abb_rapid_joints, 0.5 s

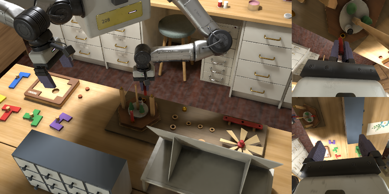R joints -7 122 16 127 -61 65 -2, 389 -343 525, 18 12 -98, 66 -75 3, 94. L joints 58 19 -113 132 -142 89 90, 219 27 142, 11 -6 -99, -50 -86 -1, 13. Torso joints 732. Base. Camera 1169 -419 1149, -63 30 -72, 47 88 -5
T_ROB_R: MoveAbsJ [-6.7,122.2,15.7,126.6,-61.1,64.9,-1.8], vmax, fine, tool0;
T_ROB_R: g_MoveTo 94.0;
T_ROB_L: MoveAbsJ [57.8,19.2,-112.7,131.6,-141.5,88.6,89.6], vmax, fine, tool0;
T_ROB_L: g_MoveTo 13.2;
Set_torso [731.6];
Set_base [0.0,0.0,0.0];

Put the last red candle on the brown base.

T_ROB_L: MoveAbsJ [55.8,17.8,-113.6,130.5,-143.4,89.0,90.4], vmax, fine, tool0;
T_ROB_L: g_MoveTo 9.4;
